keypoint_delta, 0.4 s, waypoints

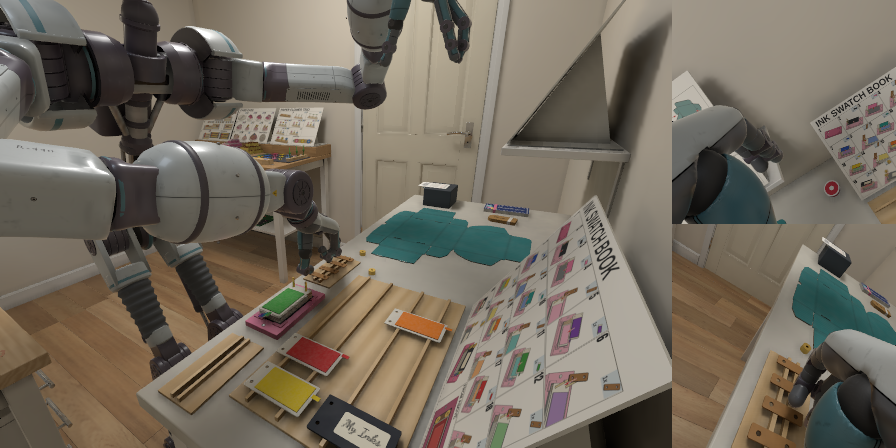R -46 375 690, 0 100 1, 61 0 79, 30, tips 24 23 136, 24 93 137, 9 54 93. L 168 -84 717, 0 100 0, -84 0 54, 119, tips 22 14 152, 30 -130 154, 6 -130 154. Base. Camera 412, -1 36 93, 100 2 0

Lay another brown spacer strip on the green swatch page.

R499508500504499506495499495t500504497i502493498m500500500 L500500500 B500500500
